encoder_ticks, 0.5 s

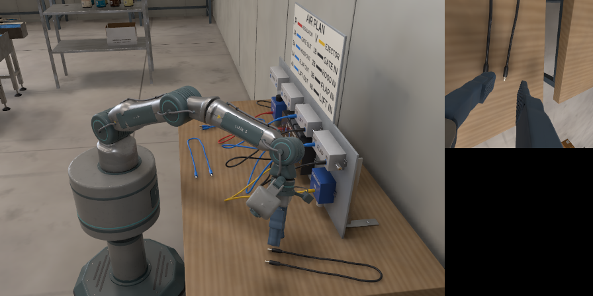R joints 39 59 41 -23 73 166, 583 -558 893, -13 -37 -92, -30 -87 39, 44. Torso joints 49. Base. Camera 444 -1384 1663, 0 87 -50, 100 -1 -1
2486,2716,2519,1787,2877,3939,44,49,0,0,2048

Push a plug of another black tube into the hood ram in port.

2480,2750,2527,1781,2839,3958,44,50,0,0,2048
